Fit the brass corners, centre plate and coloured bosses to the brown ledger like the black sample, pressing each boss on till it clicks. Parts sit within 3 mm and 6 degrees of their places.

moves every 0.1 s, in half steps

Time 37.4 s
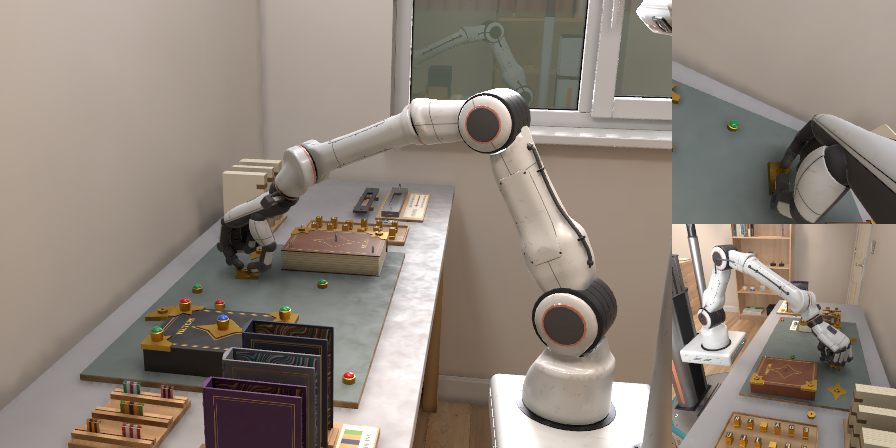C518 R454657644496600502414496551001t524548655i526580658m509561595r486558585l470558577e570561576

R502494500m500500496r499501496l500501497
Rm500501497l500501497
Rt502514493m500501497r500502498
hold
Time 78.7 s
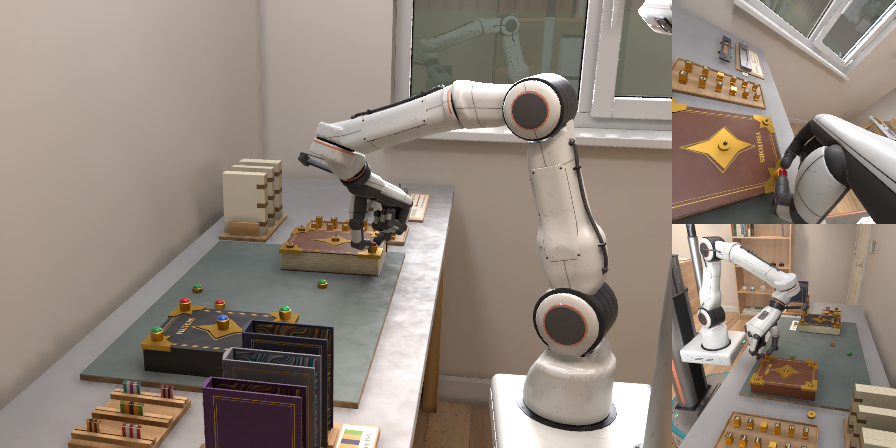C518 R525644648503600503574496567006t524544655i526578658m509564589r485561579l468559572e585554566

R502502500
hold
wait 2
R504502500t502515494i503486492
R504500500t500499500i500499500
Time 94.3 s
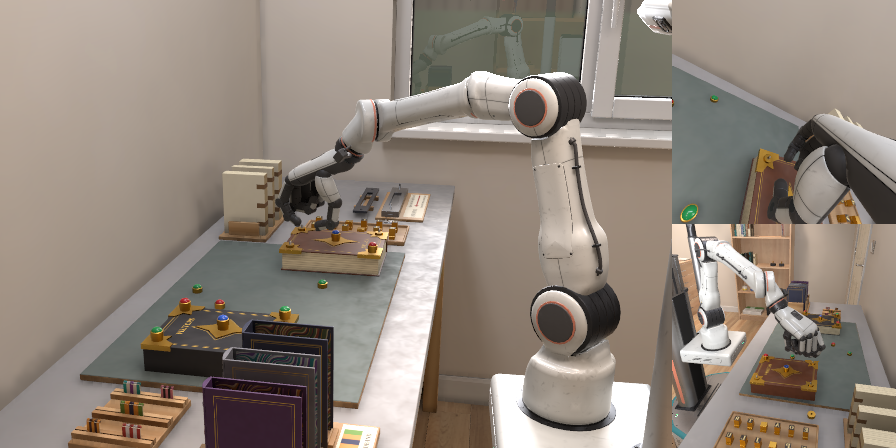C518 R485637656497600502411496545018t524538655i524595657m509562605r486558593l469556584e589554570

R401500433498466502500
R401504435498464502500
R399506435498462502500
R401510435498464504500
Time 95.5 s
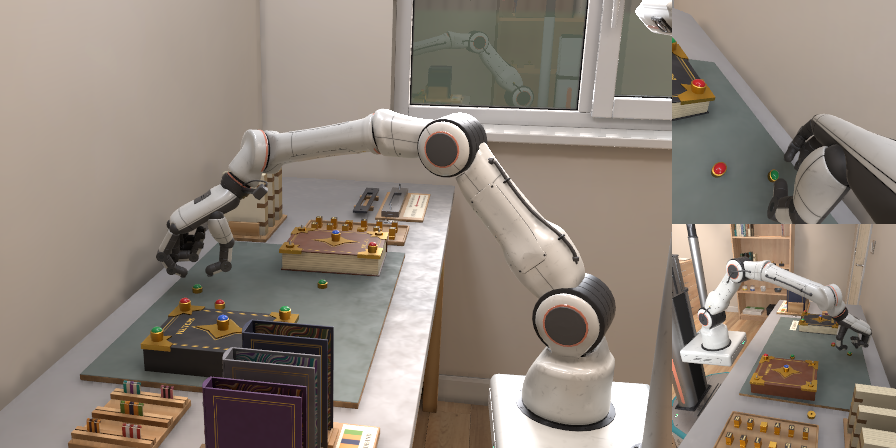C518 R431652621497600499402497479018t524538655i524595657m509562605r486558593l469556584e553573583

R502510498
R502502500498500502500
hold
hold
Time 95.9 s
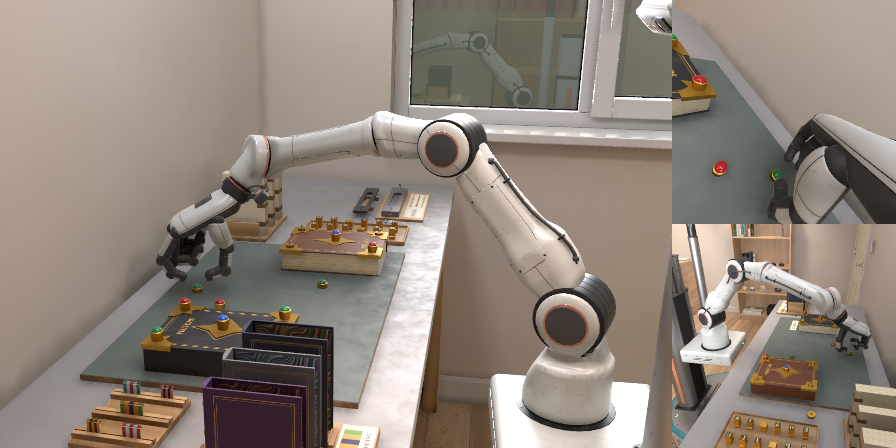C518 R431654621496600499402496479018t524538655i524595657m509562605r486558593l469556584e553573583

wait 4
R502498500
hold
hold
R504508498t501506500i501495500
R506518496
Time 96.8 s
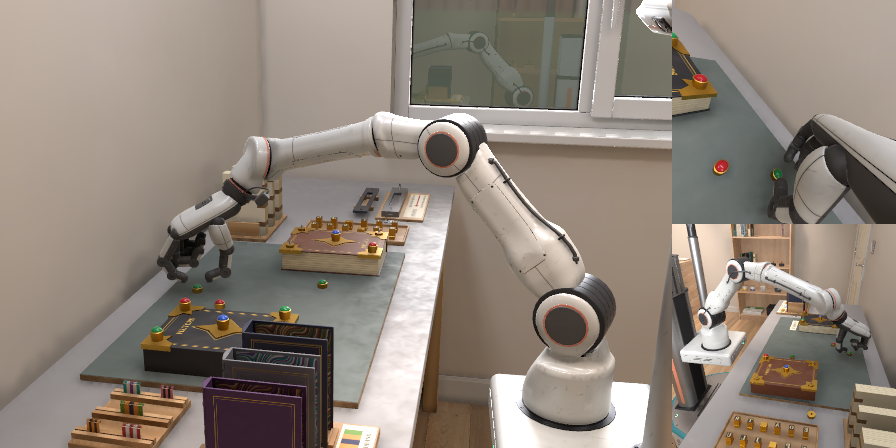C518 R432655621496600499402496479014t524541655i524592657m509562605r486558593l469556584e553573583

R504520496i501495500
R502514498i501495500
R502508498i500495500
Rt499501500i500495500
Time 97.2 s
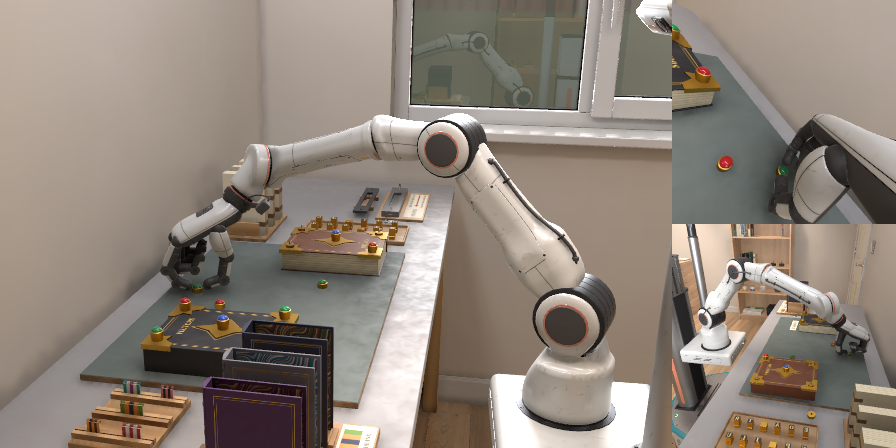C518 R432659620496600499402496479008t525545655i525586657m509562605r486558593l469556584e553573583

Rt499503500i500495500
R500498500t500504500i501495500
Rt500504500i500494500
Rt500500499i500498500
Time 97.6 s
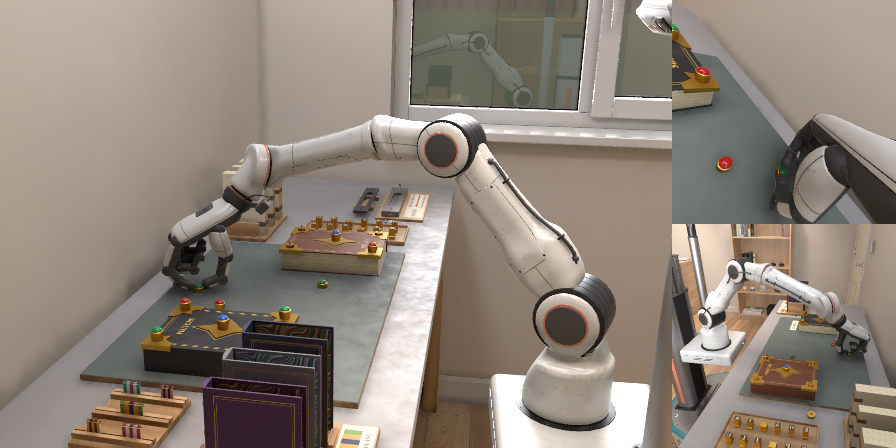C518 R432658620496600499402495479004t524547656i525582658m509562605r486558593l469556584e553573583

Rt501504498i501496498m500500499r500500499l501500499
Ri501496497m500500497r500500497l501500498
Rt501505498i501495497m500500496l501500497
Rr500500497
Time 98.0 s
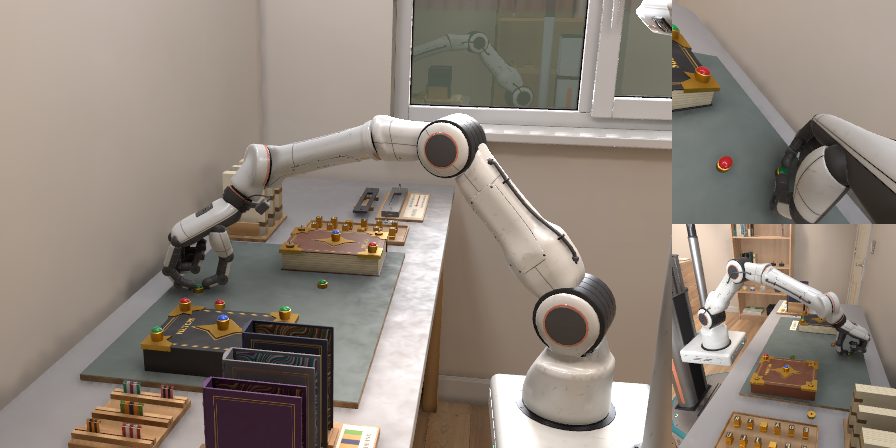C518 R432658620496600499402496479003t524547655i526581657m509562602r486557591l470556582e553573583

Rm500500498l500500498
R502498500
R502496500
R502494498
hold
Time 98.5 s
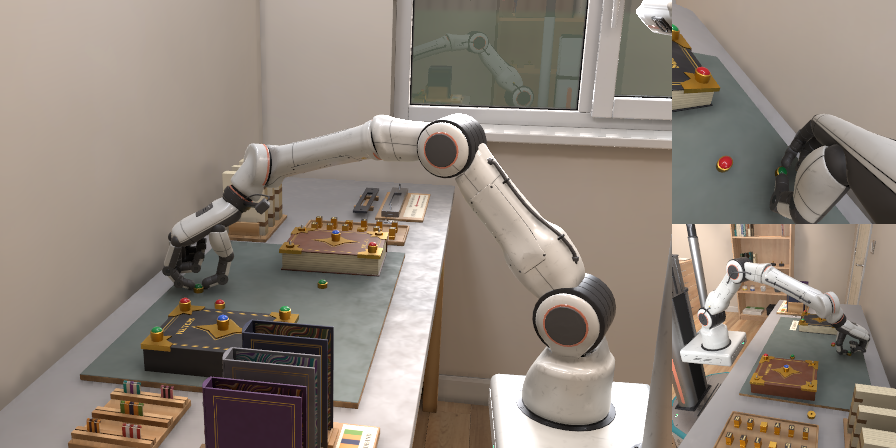C518 R432658620496600499402496479003t524547655i526581657m509562601r486557589l470556581e553573583

hold
R502498500t501506498i501495498m500500498r500501498l500501499
hold
R502496500t501508497i501494497m500500497r500501498l501501498
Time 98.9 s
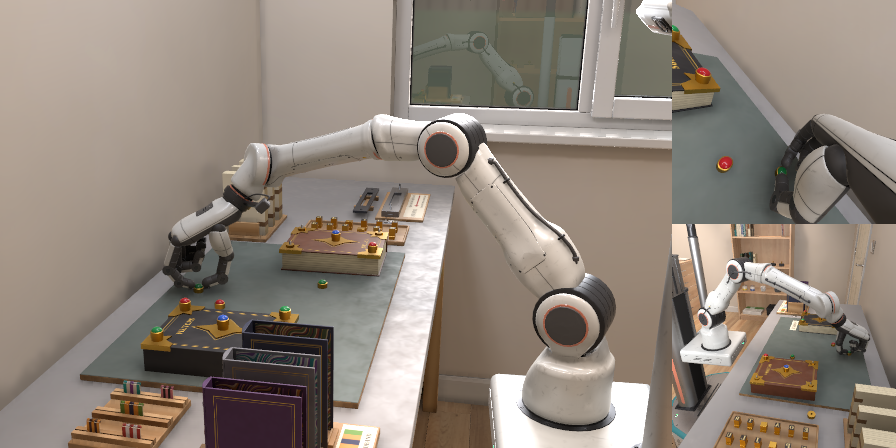C518 R432658620496600499402496479003t525547655i526581657m509562599r486558588l469557580e553573583

R502492500i501493497r499501498l501500498
R502484500t501509496i501492496m500500498
R504474500500496500500
R506462502500492500500t501510496i502491496m500500498r500500498l500501499
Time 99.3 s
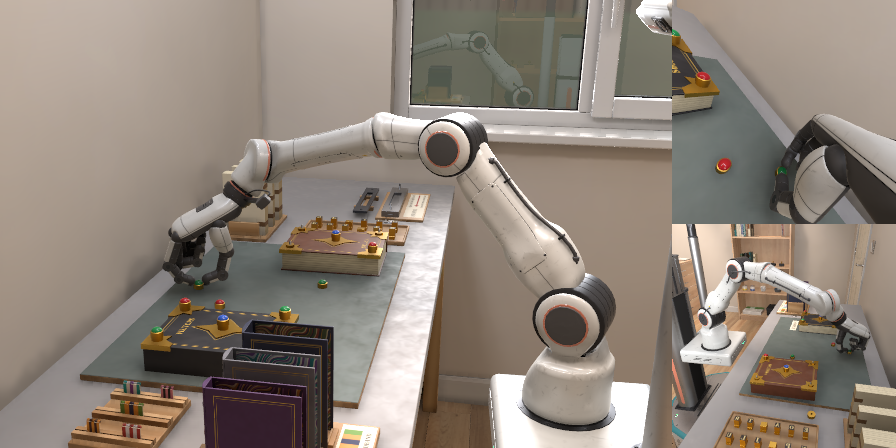C518 R432655620496600499403496478003t525547655i526581657m510562597r486559586l470557578e554573583

R516452510500490500500
R528448520500486500500t501511495i502490495m500500498r500501498l500501498
R546448534500480500500t501512495i501489494r500501498
R560454547500476500500i501488494m500501498l501500498
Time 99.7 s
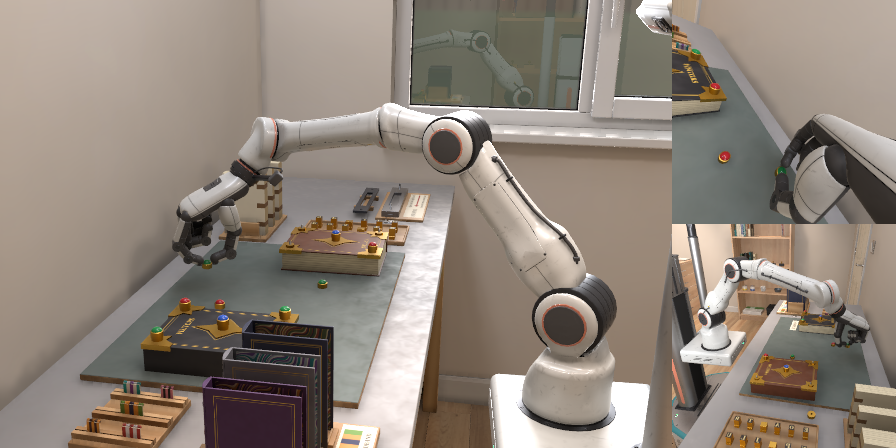C518 R438645625496600499406495467003t525547655i526581657m510562595r486559584l469558576e556572585

R575464561500470498500t501513494i502488493r500501498
R587472567500466498500
R593484573498466498500t502514493i503487493m500500498l500501499
R597490575498466498500
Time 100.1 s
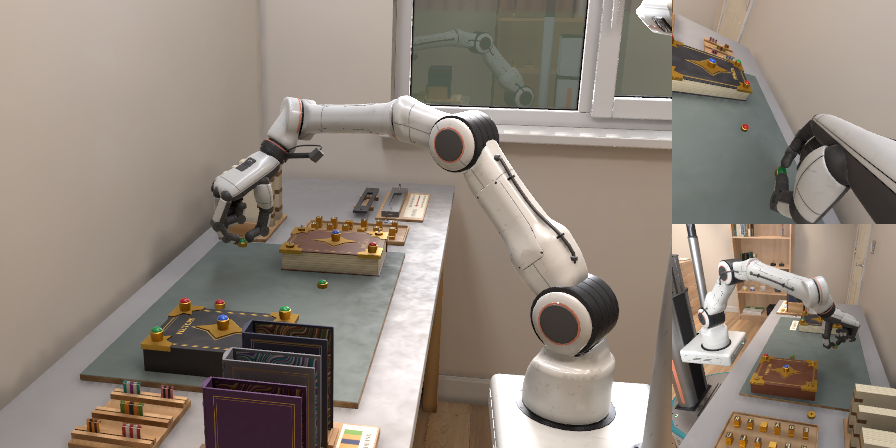C518 R455638639495600498416495446003t525547655i526581657m510563593r486560582l469558575e560574593

R595496573498466496500t501515493i502486492m500500498r500501498l500501499
R589498567500470496500t501516492i502485491l500500499
R570506553500478496500m500501498l500500499
R552508536498484496500
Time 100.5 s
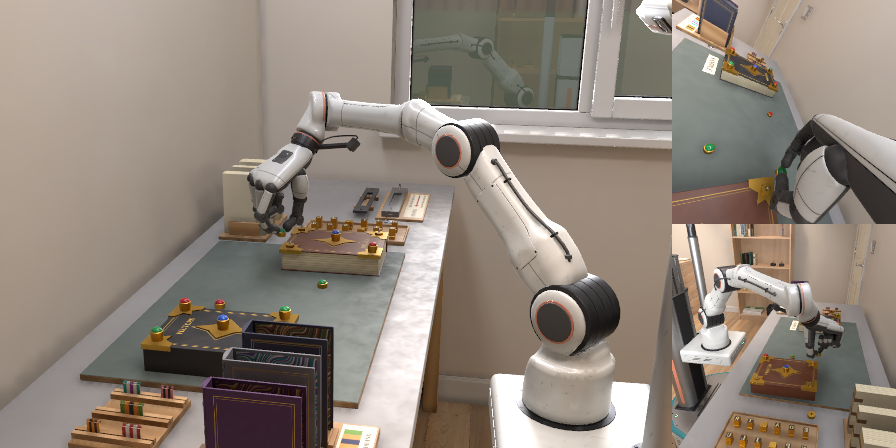C518 R474638653495600498430495429004t525547655i526581657m510563591r486561581l469559574e563579603

R528510518
R510510504
R502508498
Rt501513494i502488494m500500499r499501498l501501499
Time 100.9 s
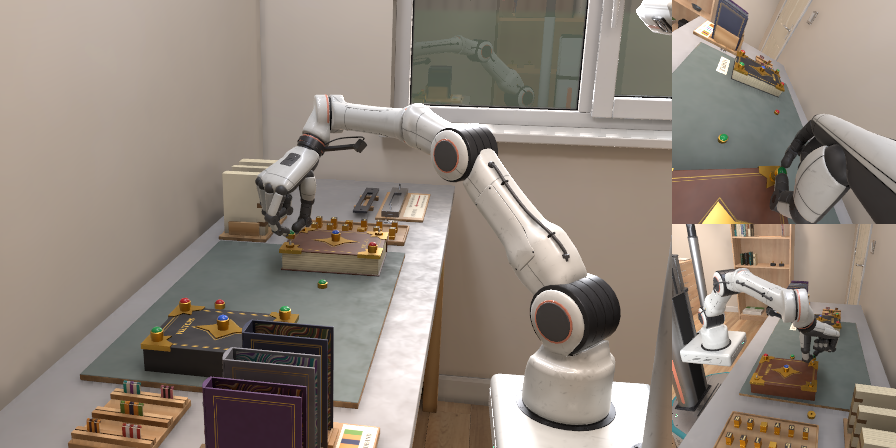C518 R477640656497600496432495427004t524547655i526581657m510564590r486561580l469559573e562581606

R502498498t500508496i501492496
hold
hold
hold
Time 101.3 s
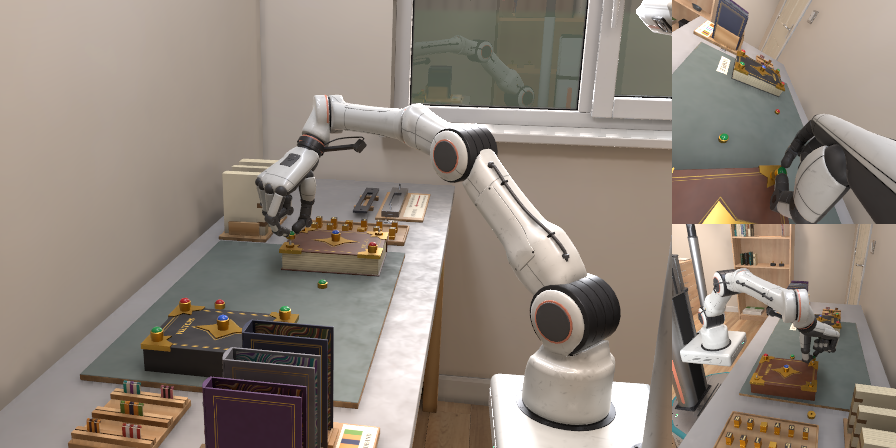C518 R477640656497600496432495427004t524547655i526581657m510564589r485562579l469560572e562582606

hold
hold
R502496496
hold
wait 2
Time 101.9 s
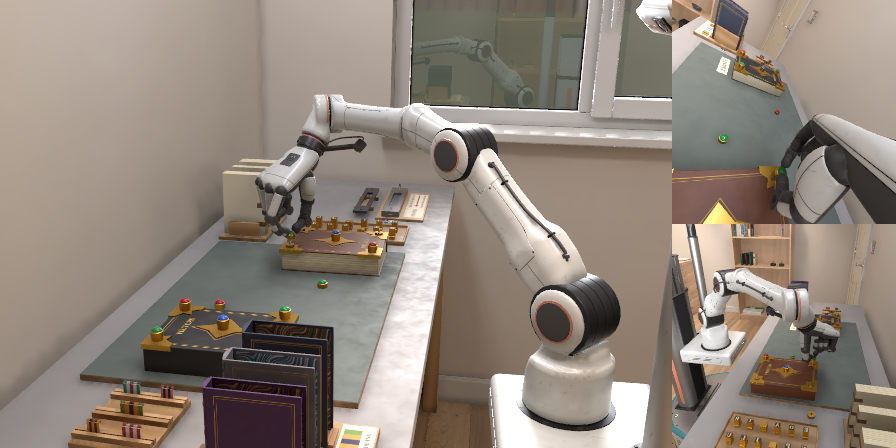C518 R477640656497600496432496427004t524547655i526581657m510564589r485562579l469560572e562581605

R500500498
R500498496
R498498494
R500500494
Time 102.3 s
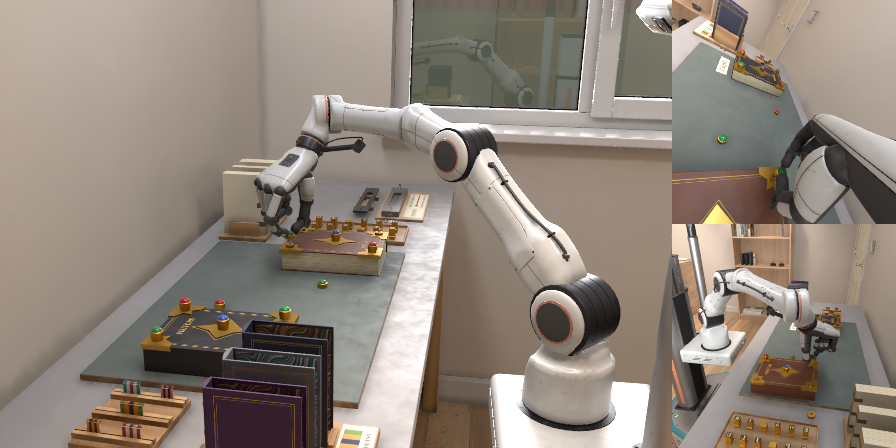C518 R476641655497600496432495427004t524547655i526581657m510564589r485562579l469560572e562581605

R502504496
R502504498
R502504500
R502506500
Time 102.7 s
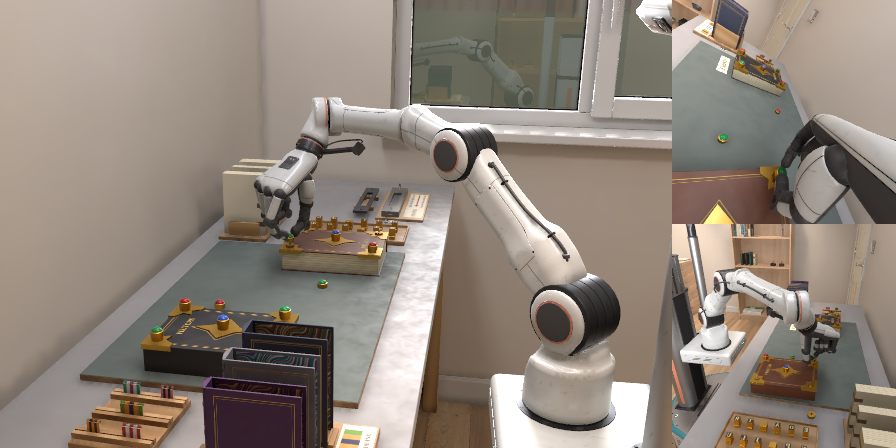C518 R476642655497600496432495427004t524547655i526581657m510564589r485562579l469560572e562581605

R502508498
R502508498t501509496
R502498498t501511495i502489494l500499500
Rt501512495
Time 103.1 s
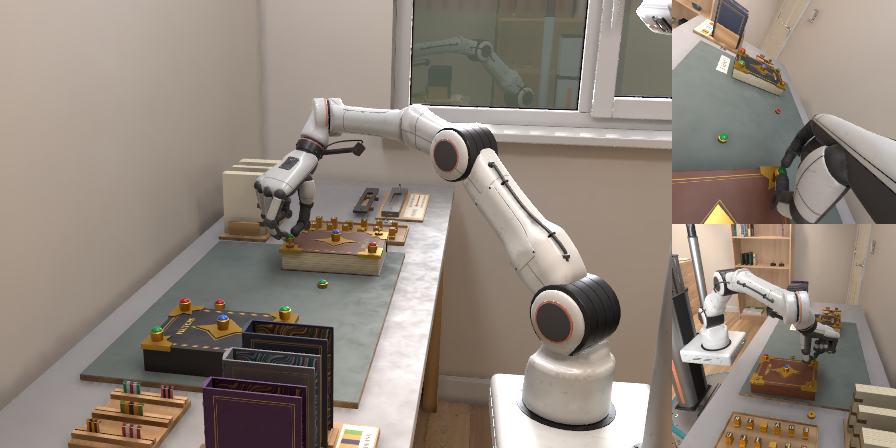C518 R476642655497600496432496427004t524547655i526581657m510564589r485561579l468560572e562581605

hold
Rl501500500
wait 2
Rt501510496i502490495
R502502498t501508497i502492496
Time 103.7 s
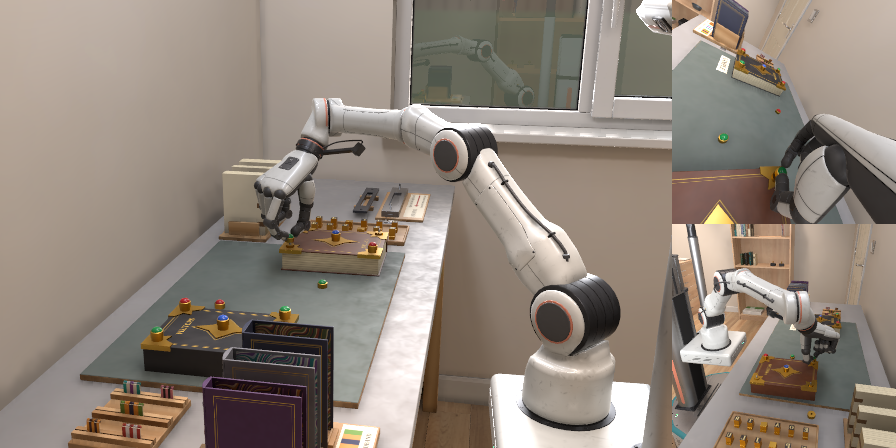C518 R476642655497600496432495427004t524547655i526581657m510564589r485561579l468559572e562581605

R502506498
Rt501509497
Rt501510496i501490494
Rt502512496i502488494
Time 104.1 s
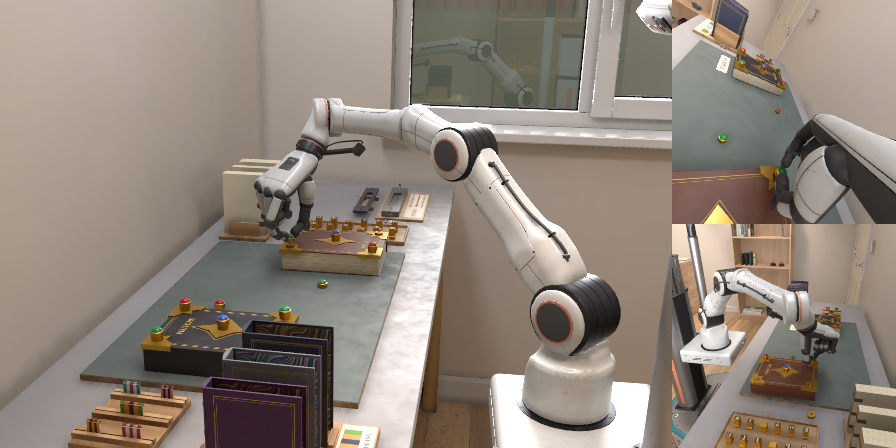C518 R476642655497600496432496427004t524547655i526581657m510564589r485561579l468559572e562581605

Rt501513495i502487493
R502504500t502516494i503485492
R502494500t502516493i503484491
R502482498
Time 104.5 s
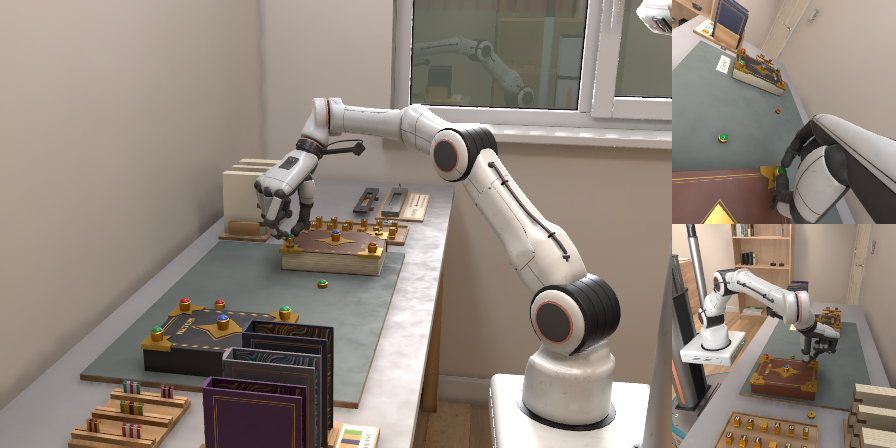C518 R477642655497600496432496427004t524547655i526581657m510564589r485561579l468559572e562581605

R502482498
hold
hold
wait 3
R506498500
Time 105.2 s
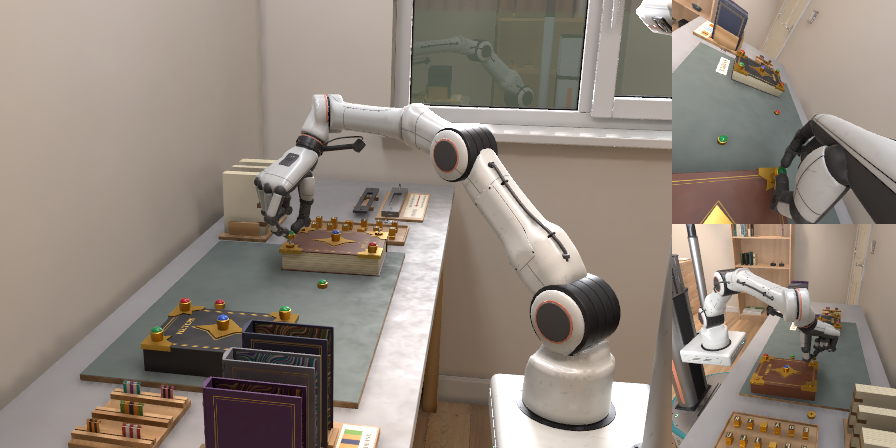C518 R477640655497600496432496427004t524547655i526581657m510564589r485561579l468559572e562581605

R506500502
R504502500
R502504498
R502504498
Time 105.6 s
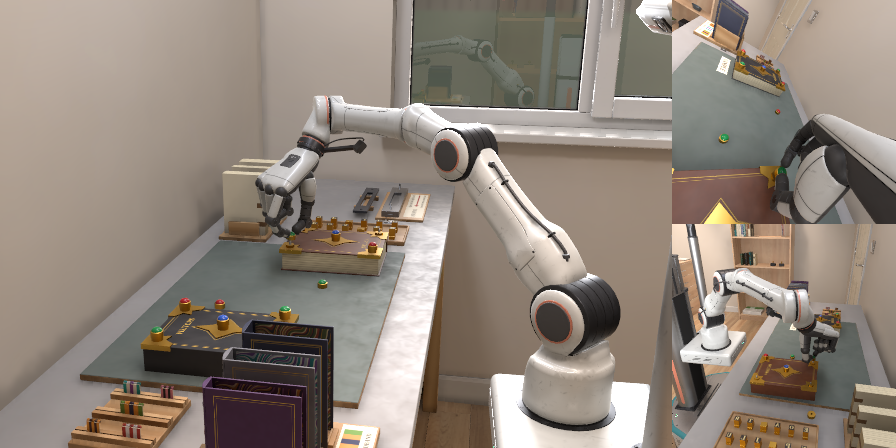C518 R477641655497600496432495427004t524547655i526581657m510564589r485561579l468559572e562581605

R502506498
R502508498
R502506498
R502504500
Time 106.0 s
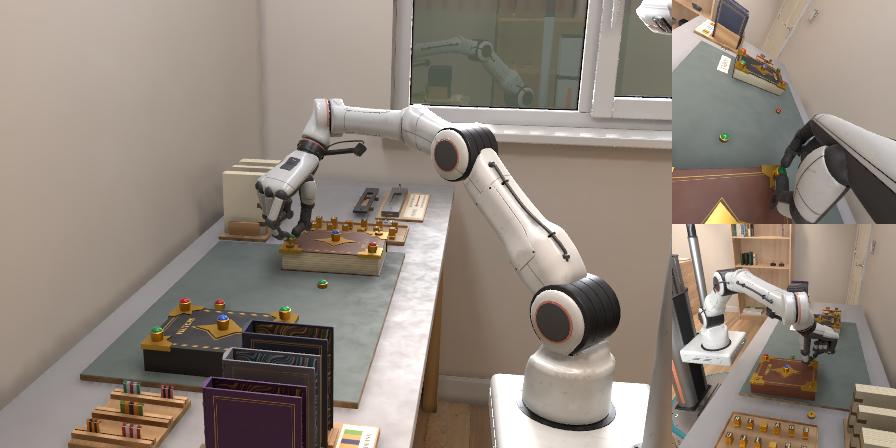C518 R477642655497600496432495427004t524547655i526581657m510564589r485561579l468559572e563581605

hold
hold
hold
Rt503520490i503481489m500500501r500500501
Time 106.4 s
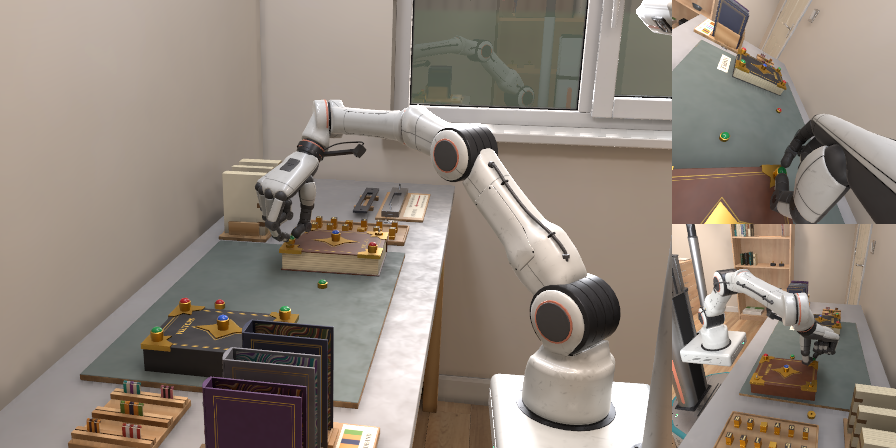C518 R477643655497600496432495427004t524547655i526581657m510564589r485561579l468559572e562581605

R504504500t504526486i505476484
R504508498t504527485i504474483
R504512498
R502514500t504528485r500500499
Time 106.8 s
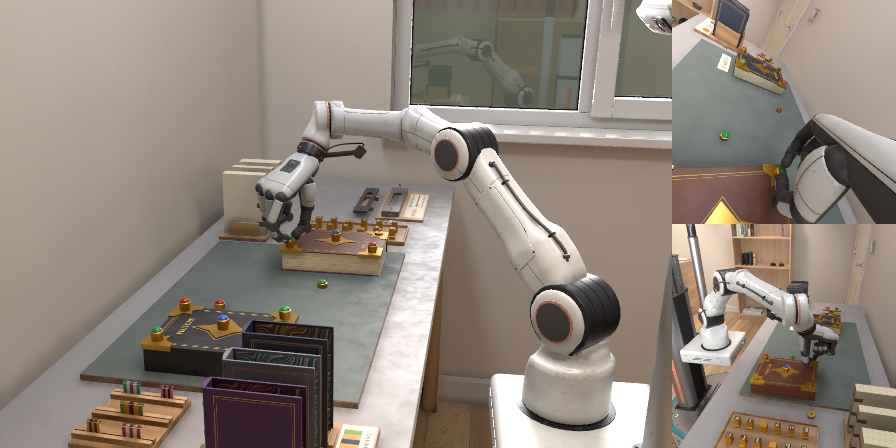C518 R477644655497600496432495427004t524548655i526581657m510564590r486561580l468559572e563581605

R502518500
R502522500
R502526500
R502532500
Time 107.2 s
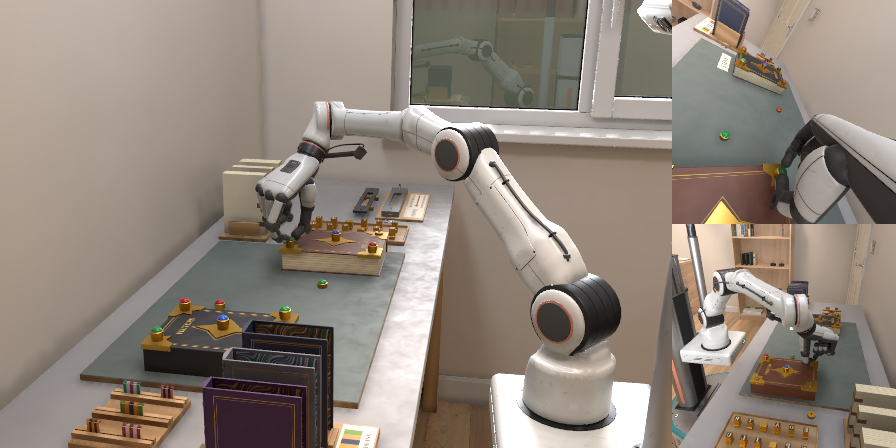C518 R477644655497600497432495427004t524548655i526582657m510564590r486561579l468559572e563581605

R502536500
R504538500
R500500500500500500500
R502498500
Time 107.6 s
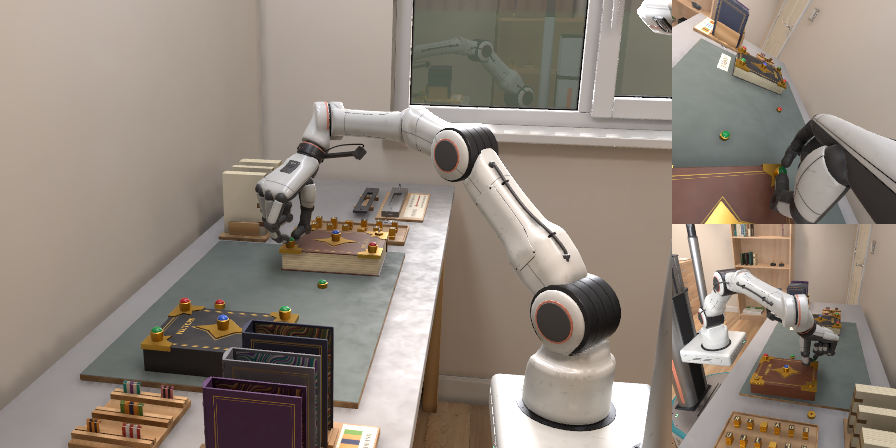C518 R477644655497600496432495427004t524548655i526582657m510564590r486561579l468559572e562581605

hold
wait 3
Rt503519491i504482490
R504498498t501505498i501495498
Rt499499500i499500500
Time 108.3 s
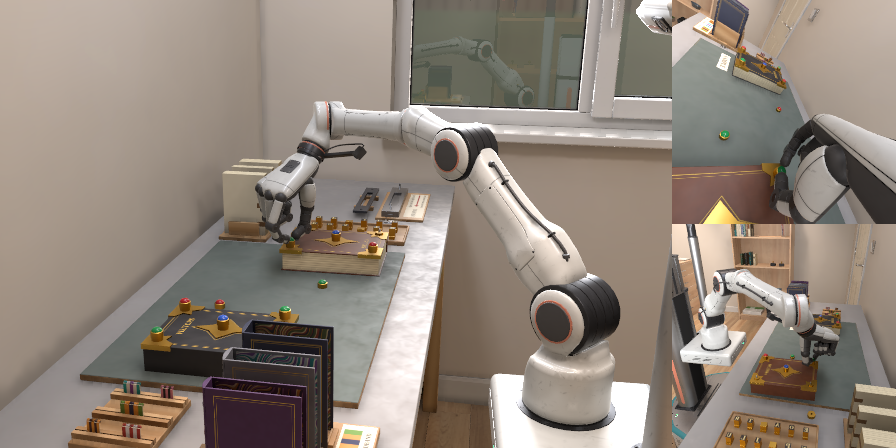C518 R477644656497600496432495427003t526548655i528582658m510564590r486561579l468559572e563581605

Rt499498500i498502500
Rt500497500i499502500
Rt500496500i499503500
Rt500495499i499507499m500499504r500499502l500499502
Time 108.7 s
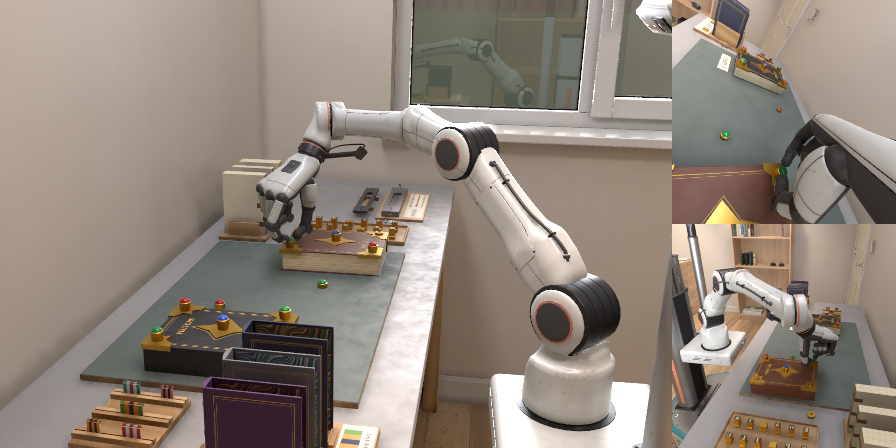C518 R477644655497600496432495427007t524545655i525584658m510564590r486561579l468559572e563581605

R500498498t500498500m500498509r501495505l502496504
Ri499503499m499497511r500499507l501499506
R502494498t500499500i500502500m499499510r500499505l501499504
R502482498t500496500i500505500r499502506l500501506
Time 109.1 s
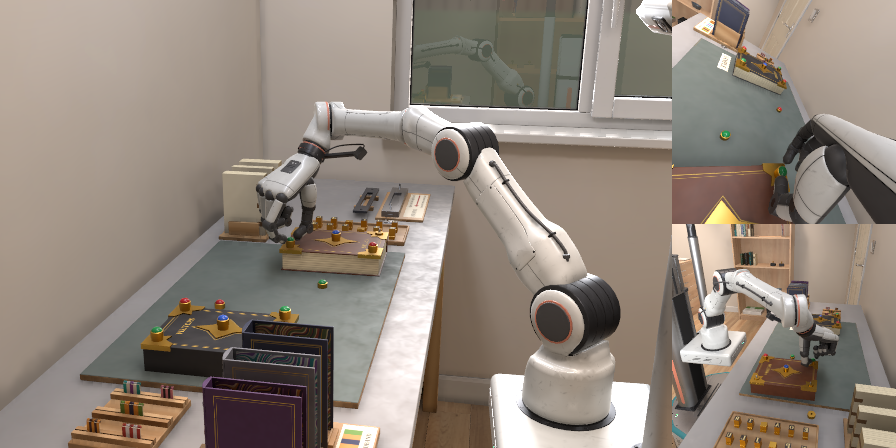C518 R477644655497600496432495427011t524543655i525590657m509561601r486559586l469557578e563581605

R496470490500502498500l501499506
R482466464500510498500t500497500i499503500m500501502r500500503l501499505
R467470434500518500500m500500502r500499502l501499503
R453478410500528502500r500499502
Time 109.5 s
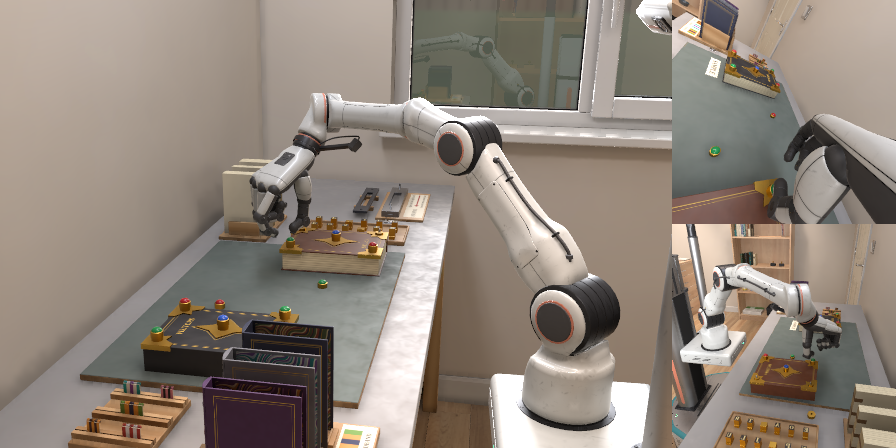C518 R473638648497600496427496432018t524539655i524595657m509562605r486559591l470556584e564575599

R443492395502534500500r500499502
R439500387502538500500r500499502
R439504385500540502500
R441510387500540504500r500499501
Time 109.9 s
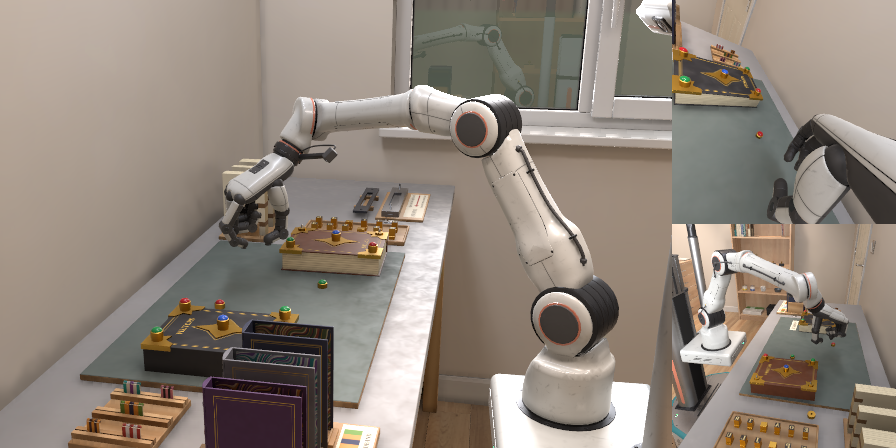C518 R460638625498600498411497455018t524539655i524595657m509561605r486558593l470556585e568564582

R443522391500540504500
R447536400500536504500
R455546416502530504500
R471552444502524504500
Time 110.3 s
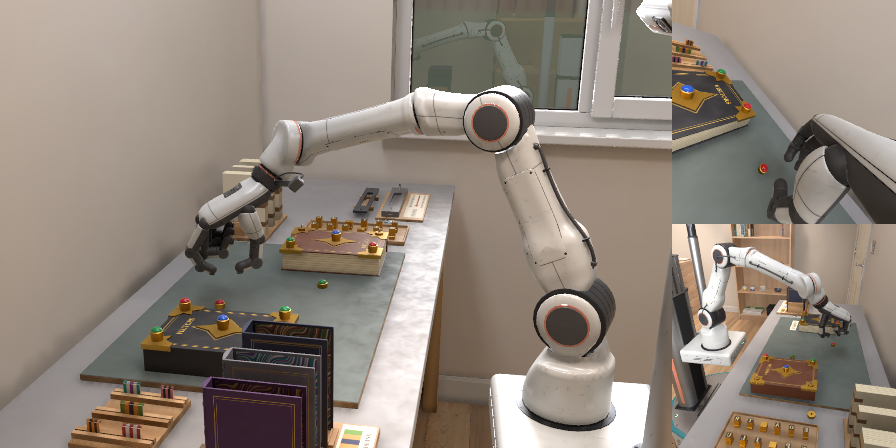C518 R448646604497600499402497480018t524539655i524595657m509561605r486557594l470556585e571559571

R488546472500516504500
R498532490
R500518496500502502500
R502506500
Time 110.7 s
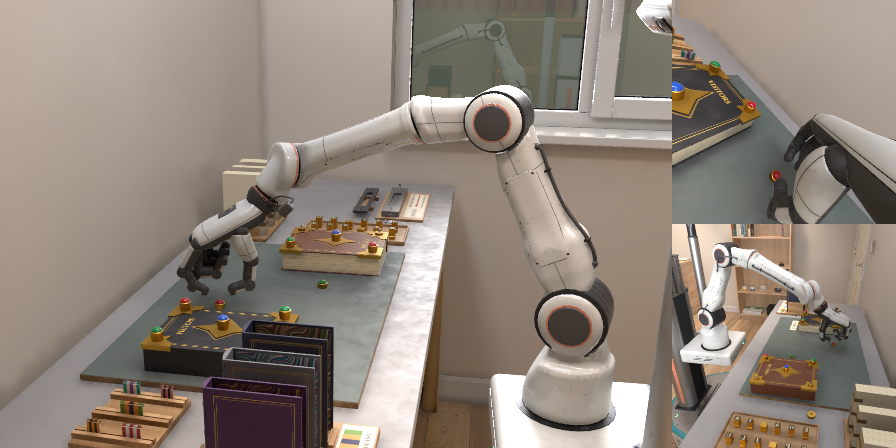C518 R446653601496600499401496487018t524539655i524595657m509561605r486557594l470556585e570559569

hold
R502498500
hold
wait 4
R502500502
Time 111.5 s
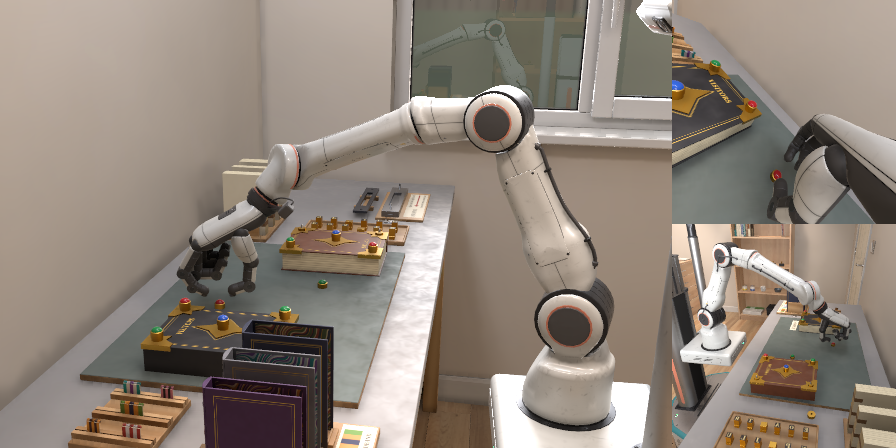C518 R446654601496600499401496487018t524539655i524595657m509561605r486557594l470556585e570559569

hold
hold
hold
R504508498t500504500i500496500
R504518498t500505500i501494500
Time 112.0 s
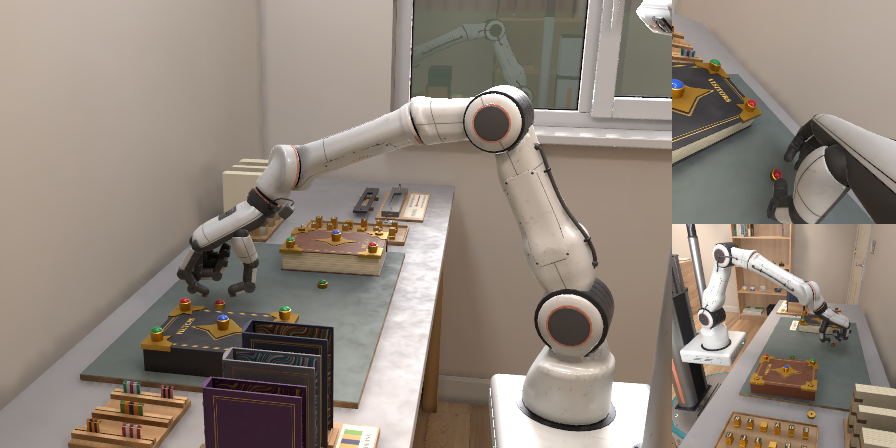C518 R446655601496600499401496487017t524539655i524594657m509561605r486557594l470556585e570559569

R504520498
R502514498i501494500
R502506498t500501500i500494500
R502502500t500501500i500494500
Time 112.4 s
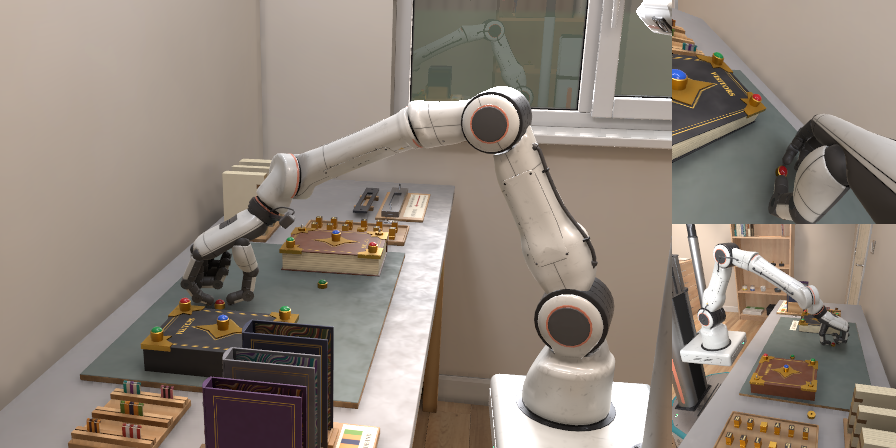C518 R446658600496600499401496487009t524544655i525587657m509561605r486557594l470556585e569560570

Rt500503500i501494500
Rt500504500i501494500
Rt500504499i501494499
Rt500500499i500500499
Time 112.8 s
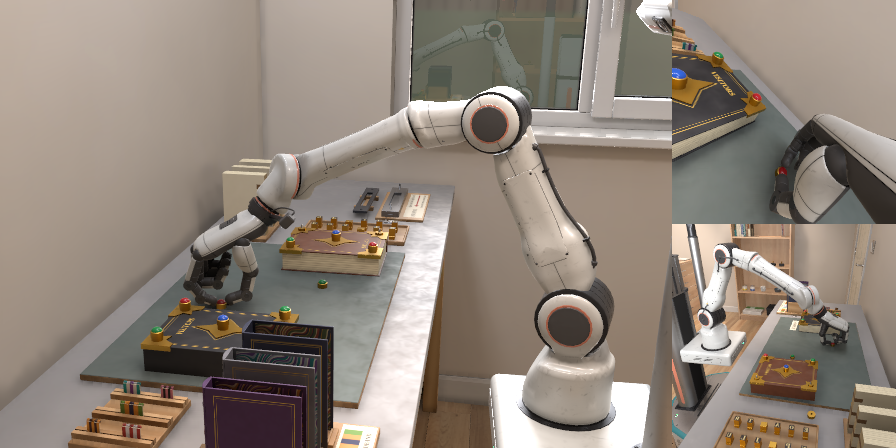C518 R446658600496600499401496487004t524546655i526582658m509561605r486557594l470556585e569560570

Rt501503498i501495497m500500499r500500499l500500499
Rm500500497r500501497l500500498
Rt500504498m500500496r500501496l500501497
Rt500506498i500495498m500500496l501501497
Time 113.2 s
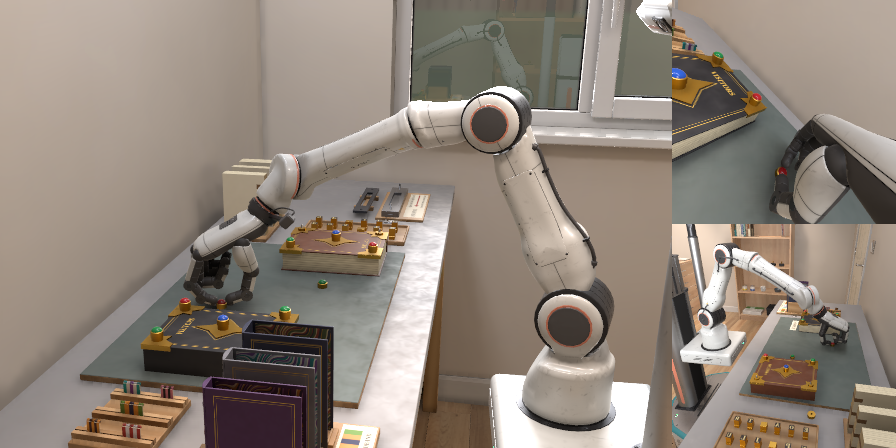C518 R446658600496600499401496487004t524546655i526581657m509562603r486558591l469556583e569560570

Ri500494498m500500496r500500497l501501497
R502496500t501507497r500500497
Rt501508497i501493497m500501497r500501497l500500498
R502494500
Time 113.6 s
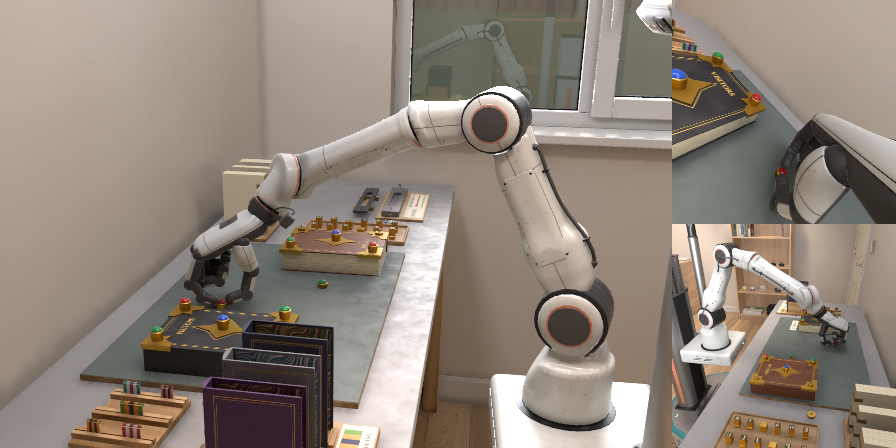C518 R446658600496600499401496487004t524546655i526580657m509562598r486558587l470557579e569560570

Rt502510497i502491496m500500498r500501498l500500498
hold
Rt502511496i502490495m500500498r500501498l501501498
hold
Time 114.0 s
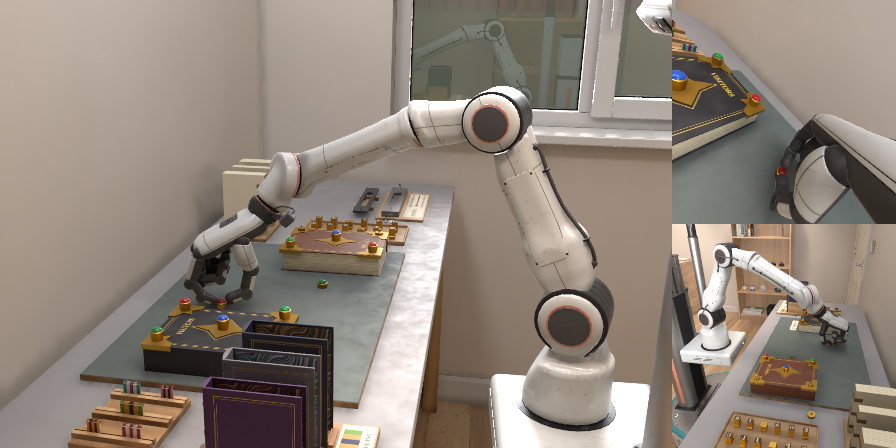C518 R446658600496600499401496487004t524546655i526581658m509562596r486559585l470557577e569560570

Rt502512495i502489494m500501498r499501498
R502492498
R502486500500502500500t502513494i502488493m500500498l500500498
R502474502500504500500
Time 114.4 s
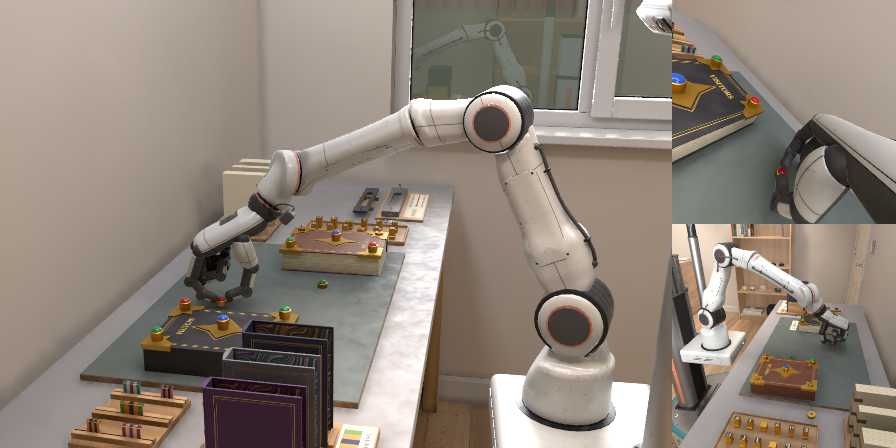C518 R447656601496600499401496488004t524547655i526581658m509563594r486560583l469558576e570559569

R504464506500508500500t502514493i502487492m500500498r500501498
R508454516500512500500
R514448528500516500500t503515493i503485492m500501498r500501498l500501499
R524450548500520500500
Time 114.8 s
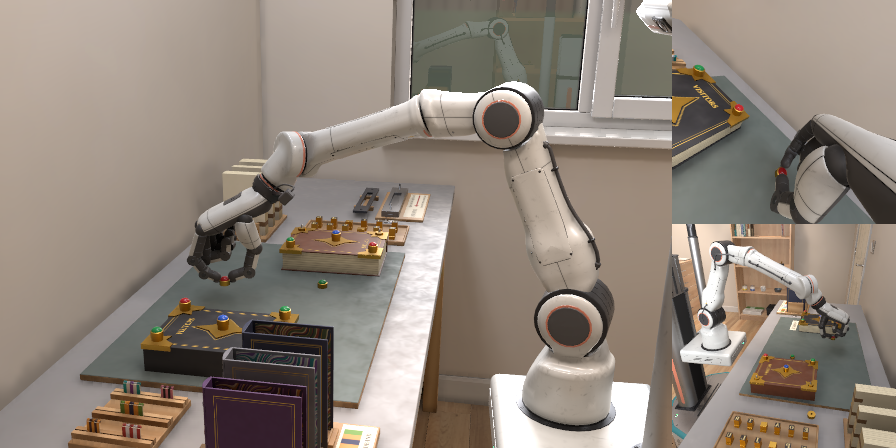C518 R448646605496600500400496498004t524546655i526580658m509563592r486561582l469558574e574557568

R531454564500524500500t503517492i503485491m500501498r500501498l500501499
R535460582500530500500
R541468594500534500500
R545474602502538498500
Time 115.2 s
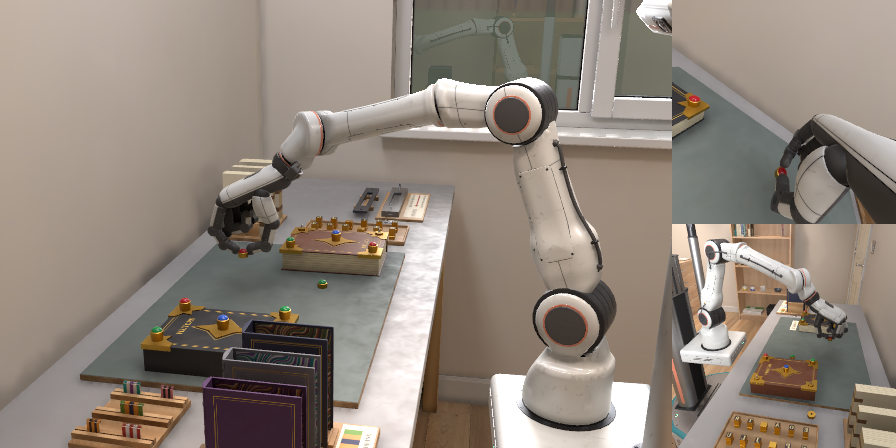C518 R457638624495600500403495522004t523547655i527580658m509564590r486561581l469559573e579556569

R547478606502540498500
R549484608502542500500
R549488608502542500500
R547492608502542498500t505517492i502484491m500500499r500500499l501500499
